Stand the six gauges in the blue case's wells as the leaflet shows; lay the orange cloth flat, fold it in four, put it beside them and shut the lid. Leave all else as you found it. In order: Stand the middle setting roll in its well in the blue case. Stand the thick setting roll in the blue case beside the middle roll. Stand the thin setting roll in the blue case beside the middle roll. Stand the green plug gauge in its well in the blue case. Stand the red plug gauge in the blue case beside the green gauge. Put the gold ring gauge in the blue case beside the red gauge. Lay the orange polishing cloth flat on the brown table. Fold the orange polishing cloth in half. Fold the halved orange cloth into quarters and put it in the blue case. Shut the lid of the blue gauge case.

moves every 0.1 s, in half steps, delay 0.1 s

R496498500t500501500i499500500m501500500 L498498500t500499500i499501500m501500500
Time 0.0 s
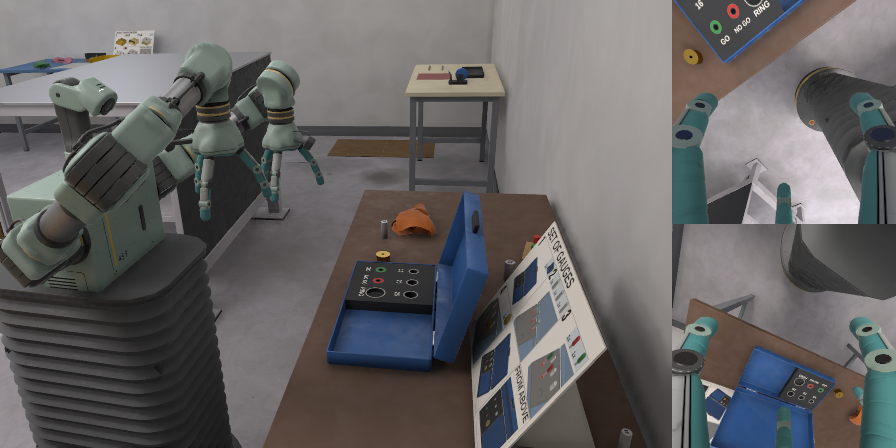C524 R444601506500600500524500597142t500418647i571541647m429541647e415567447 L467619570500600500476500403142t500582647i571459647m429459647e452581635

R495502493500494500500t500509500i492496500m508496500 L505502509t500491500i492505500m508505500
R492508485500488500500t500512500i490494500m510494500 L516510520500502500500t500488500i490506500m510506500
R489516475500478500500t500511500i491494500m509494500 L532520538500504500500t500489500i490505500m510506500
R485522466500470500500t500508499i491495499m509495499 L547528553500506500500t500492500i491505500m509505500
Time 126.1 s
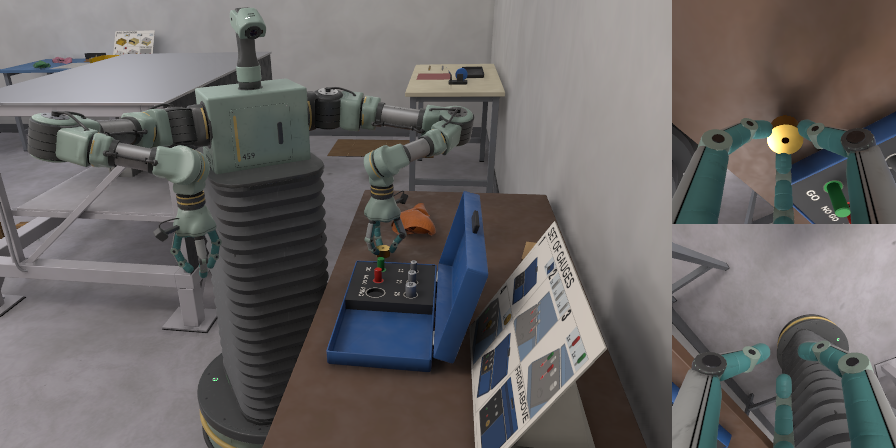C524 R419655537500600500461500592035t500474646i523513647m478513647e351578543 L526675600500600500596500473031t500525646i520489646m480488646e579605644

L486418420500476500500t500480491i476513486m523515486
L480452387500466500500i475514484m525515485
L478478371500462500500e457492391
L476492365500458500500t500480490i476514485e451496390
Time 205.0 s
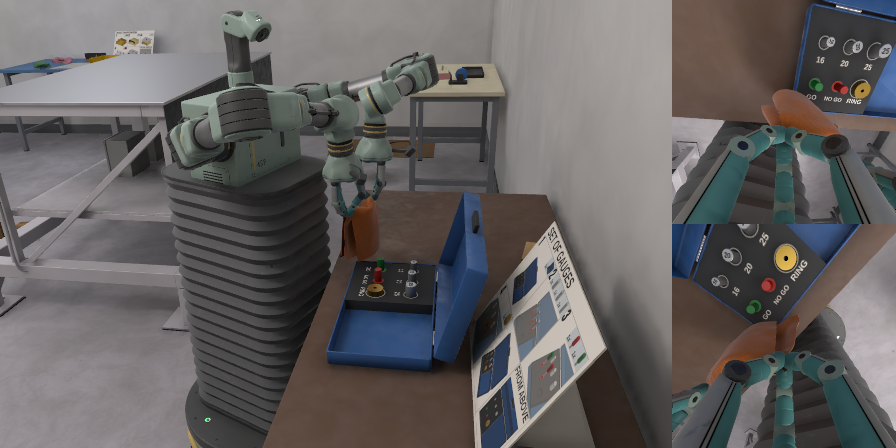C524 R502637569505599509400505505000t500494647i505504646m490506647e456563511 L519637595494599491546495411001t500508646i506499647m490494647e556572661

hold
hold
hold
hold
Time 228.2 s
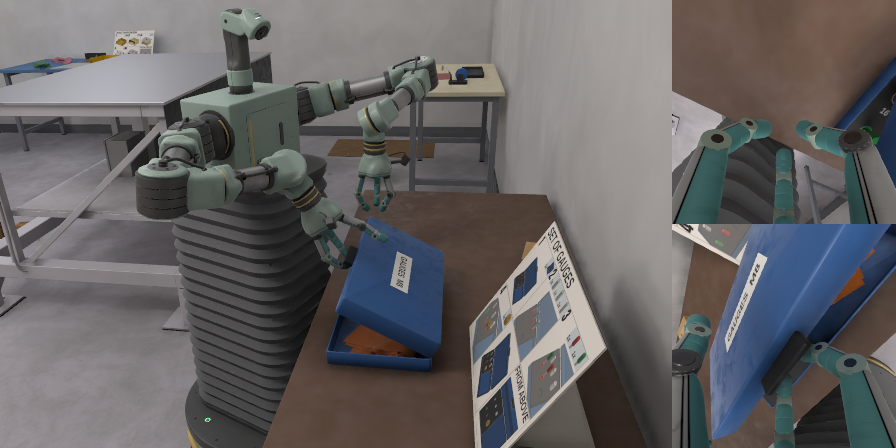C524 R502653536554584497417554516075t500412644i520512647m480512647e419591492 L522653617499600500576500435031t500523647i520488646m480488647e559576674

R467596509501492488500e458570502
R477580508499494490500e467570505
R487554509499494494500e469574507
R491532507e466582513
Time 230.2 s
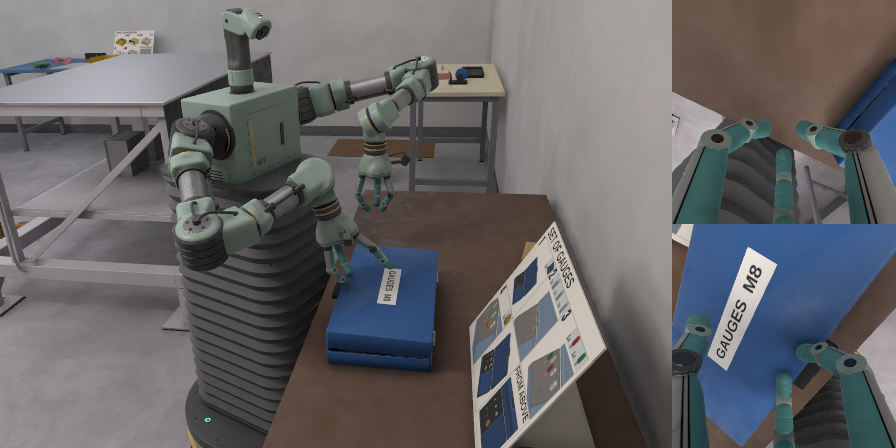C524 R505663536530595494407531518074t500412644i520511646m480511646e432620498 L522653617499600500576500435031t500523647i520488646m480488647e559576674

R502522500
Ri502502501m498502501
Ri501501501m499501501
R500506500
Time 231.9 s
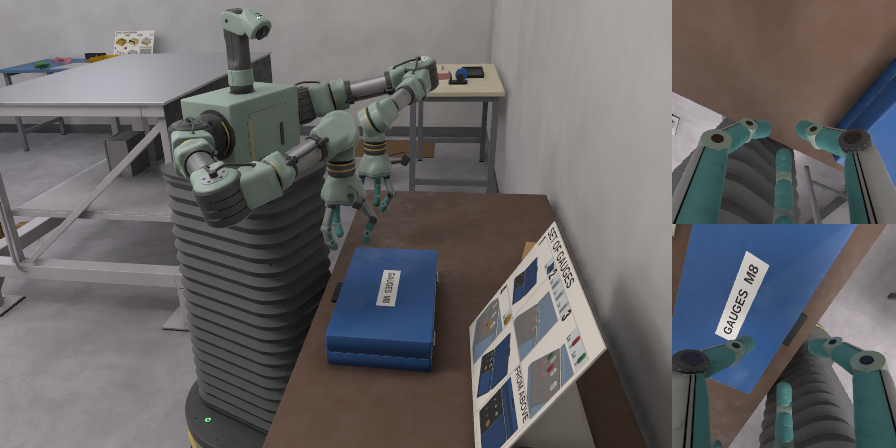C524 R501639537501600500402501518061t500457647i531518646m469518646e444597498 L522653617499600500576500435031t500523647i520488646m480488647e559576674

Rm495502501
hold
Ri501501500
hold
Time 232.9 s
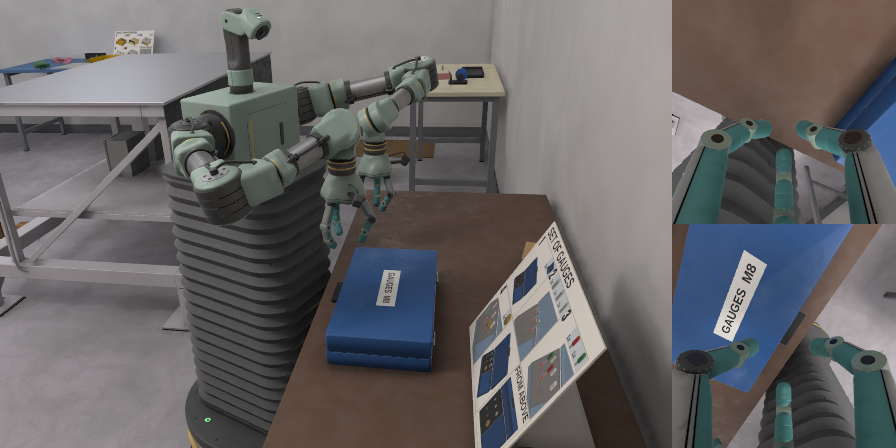C524 R501639537500600500402500518060t500462646i533519646m467519647e445597498 L522653617499600500576500435031t500523647i520488646m480488647e559576674

done
